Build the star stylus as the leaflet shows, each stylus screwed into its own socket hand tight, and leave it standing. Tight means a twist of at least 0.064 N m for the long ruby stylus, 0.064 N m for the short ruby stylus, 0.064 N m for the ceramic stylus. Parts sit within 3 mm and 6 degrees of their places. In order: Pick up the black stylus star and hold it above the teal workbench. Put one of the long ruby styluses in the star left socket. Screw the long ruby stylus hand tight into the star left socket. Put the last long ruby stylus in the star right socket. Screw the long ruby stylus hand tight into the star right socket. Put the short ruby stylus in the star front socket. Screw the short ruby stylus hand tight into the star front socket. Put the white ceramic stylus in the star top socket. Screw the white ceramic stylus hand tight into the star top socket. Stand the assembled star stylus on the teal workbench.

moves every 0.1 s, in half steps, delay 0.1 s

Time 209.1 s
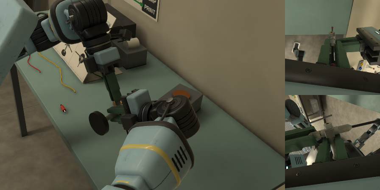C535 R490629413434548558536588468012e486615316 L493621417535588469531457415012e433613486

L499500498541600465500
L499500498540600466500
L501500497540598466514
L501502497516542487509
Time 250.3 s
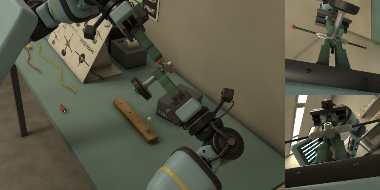C535 R514592410433456559527560575012e490636332 L515587411566548442526557578012e430603484

L499500498581558430500
L500500500580558433500
L500500500580558433500
L502500499577558432500
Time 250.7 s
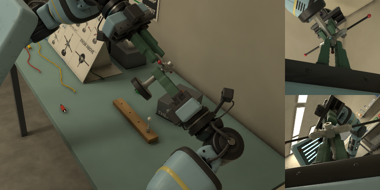C535 R514592410433456559527560575012e490636332 L515587411566549442572483568012e430604484

L501500497577558432500
L500500500578556434500
L500500500576554435500
L500500500575556435500
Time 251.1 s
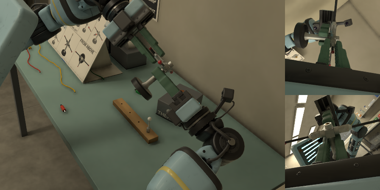C535 R514592410433456559527560575012e490636332 L516587411566548442564423508012e432605484

L500500500575556435500
L502500499575554435500
L499500498576554435500
L500500500576554435500
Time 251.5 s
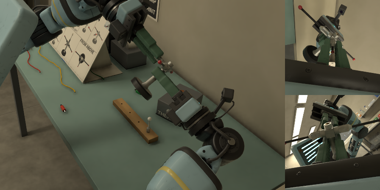C535 R514592410433456559527560575012e490636332 L516587411566548442511418444012e432607483

L500500500576556435500
L502500499575554437500
L502500499559542451500
L499500498530522474500
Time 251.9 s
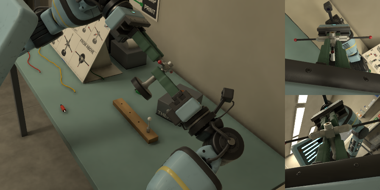C535 R514592410433456559527560575012e490636332 L516587411566548442451468419012e433608483

hold
hold
hold
L502500499468476527515
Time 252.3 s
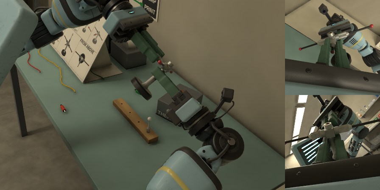C535 R514592410433456559527560575012e490636332 L515587411566548442441485421012e433608483

L500500500437454555509
L500500500425446565500
L500500500424444565500e494490502
L500500500424444565500
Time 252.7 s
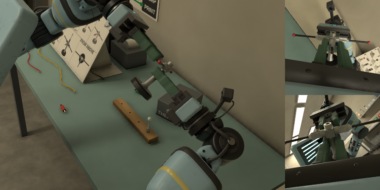C535 R514592410433456559527560575012e490636332 L516587411566549442475442423021e433608483

L498500501424444565500
L498500501425444565500
L500500500424444565500
L500500500424444565500
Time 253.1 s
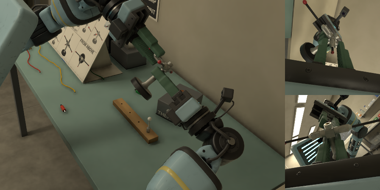C535 R514592410433456559527560575012e490636332 L516587411566549443537413468021e432606483

L500500500425446563500
L500498500424444565500
L500500500422444566500
L500500500421442569500e493490503
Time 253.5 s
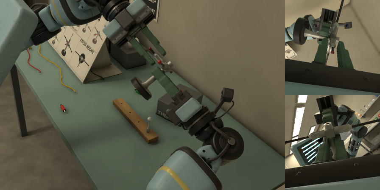C535 R514592410433456559527560575012e490636332 L516587411566549442574443536021e432605483

L498500501421442569500
L498498501420442567500
L500502500421442569500
L500500500421442569500
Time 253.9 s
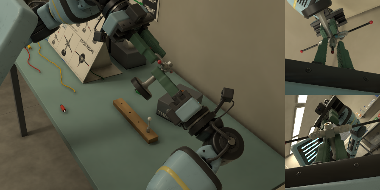C535 R514592410433456559527560575012e490636332 L516587411566548442558517580021e430604484

L499500498421442569500
L500500500421442569500
L500500500421442569500
L500498500421442569500e488486503
